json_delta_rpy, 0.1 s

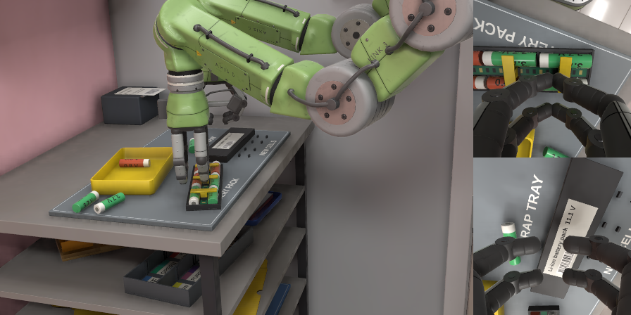R 466 -246 63, 0 0 -100, -97 -23 0, 19, tips 19 -17 130, 18 18 130, -18 18 131, -18 -17 130. L 434 46 55, -1 0 -100, -23 97 0, 0, tips 19 5 145, 18 -5 146, -18 -5 146, -18 5 146. Base. Camera 116 1002 425, 23 -92 -32, -97 -23 -5

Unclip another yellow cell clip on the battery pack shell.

{"left": {"position": {"x": 3.9, "y": -15.0, "z": -0.5}, "grip": 0.16, "thumb": {"thumb_x": 0.0, "thumb_y": 2.3, "thumb_z": 0.1}, "index": {"index_x": 0.0, "index_y": -1.8, "index_z": 0.7}, "middle": {"middle_x": 0.0, "middle_y": -2.4, "middle_z": -0.3}, "ring": {"ring_x": 0.0, "ring_y": 2.5, "ring_z": -0.3}}}
